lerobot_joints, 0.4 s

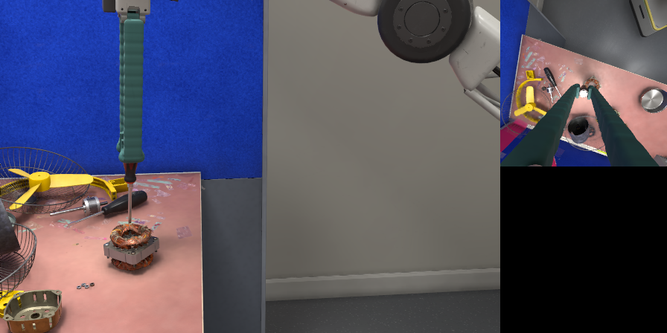R joints -18 50 30 -1 94 -39, 1119 344 992, 10 2 -99, -84 54 -7, 25. Torso joints 232. Camera 246 1014 1363, 60 -71 -36, -77 -64 0
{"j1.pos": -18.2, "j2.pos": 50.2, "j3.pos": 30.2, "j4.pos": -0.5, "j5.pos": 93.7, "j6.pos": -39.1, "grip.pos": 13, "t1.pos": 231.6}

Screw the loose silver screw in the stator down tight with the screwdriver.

{"j1.pos": -18.2, "j2.pos": 49.9, "j3.pos": 31.7, "j4.pos": -0.5, "j5.pos": 92.4, "j6.pos": -39.1, "grip.pos": 1, "t1.pos": 231.5}
